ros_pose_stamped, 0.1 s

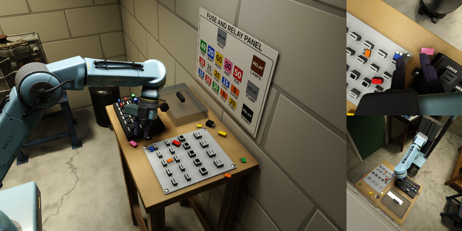R 590 54 919, -32 -36 -88, -69 72 -4, 26. Base. Camera 425 -567 1509, 31 71 -63, 92 -40 0
pose: {position: {x: 0.5898, y: 0.0542, z: 0.9187}, orientation: {x: 0.356, y: -0.901, z: 0.111, w: 0.223}}
gripper: {position: 0.0257}
base: {forward: 0.0000, left: 0.0000, turn_left: 0.000}

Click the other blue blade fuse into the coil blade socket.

pose: {position: {x: 0.5925, y: 0.0294, z: 0.9124}, orientation: {x: 0.200, y: -0.949, z: 0.062, w: 0.237}}
base: {forward: 0.0001, left: 0.0000, turn_left: 0.000}
